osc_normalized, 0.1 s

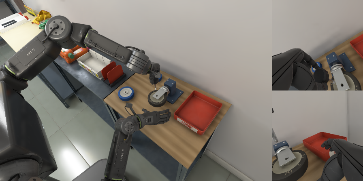R 552 -61 85, 63 50 -60, 67 -74 8, 81, tips 12 -22 96, 17 102 95, 3 106 93, -11 108 90, -25 103 72. L 608 -4 222, 1 0 -100, -92 -39 -1, 20, tips 12 -17 104, 13 -60 105, 5 -38 53, -8 -36 47, -19 -35 43. Base. Camera 295 -407 741, 30 59 -75, 79 -59 -15

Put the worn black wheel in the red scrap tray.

[0.063, 0.065, -0.013, -0.014, 0.009, -0.013, -1.00, 0.000, -0.007, -0.002, 0.000, 0.007, -0.001, 0.000, 0.000, 0.000, 0.000, 0.000, 0.000, -0.002, 0.000, 0.007, -0.002, -0.001, 0.050, 0.000, 0.000, -0.099, 0.89, 0.000, 0.000, 0.000, 0.000, 0.000, 0.000, 0.000, 0.000, 0.000, 0.000, 0.000, 0.000, 0.000, 0.000, 0.000, 0.000, 0.000, 0.000]
